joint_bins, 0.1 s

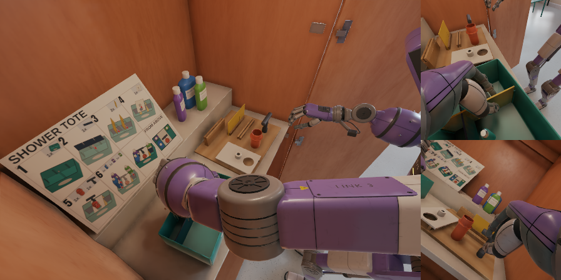R joints -23 4 14 137 48 -27 -38, 336 -212 126, 58 10 -81, 80 13 59, 14, tips 15 33 124, 21 61 125, 4 62 125, -13 61 121. L joints 101 30 -123 52 -35 71 101, 474 196 76, -40 13 -91, 0 99 14, 13, tips 15 -32 124, 21 -61 125, 4 -61 125, -13 -61 122. Torso joints 482. Base. Camera 302 445 697, 39 -55 -74, -86 -51 -7

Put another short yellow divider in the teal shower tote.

128 128 128 128 128 128 128 38 128 128 128 128 128 128 128 128 128 128 128 128 138 133 128 139 127 130 135 37 128 128 128 128 128 128 128 128 128 128 128 128 128 128 128 128
